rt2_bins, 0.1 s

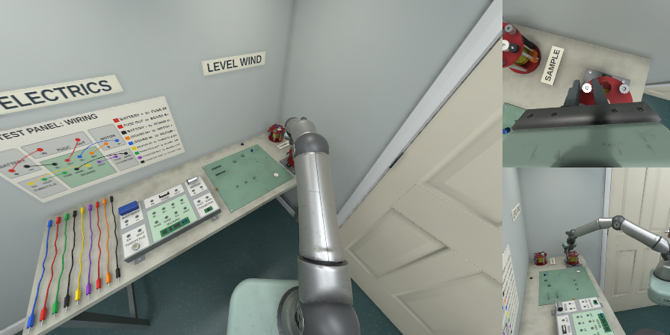R 827 -88 103, 45 -31 -84, -56 -83 0, 23. Head 2 45. Camera 14 153 719, 70 3 -71, 4 -100 0

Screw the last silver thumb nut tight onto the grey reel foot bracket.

0 128 129 128 127 128 166 201 128 128
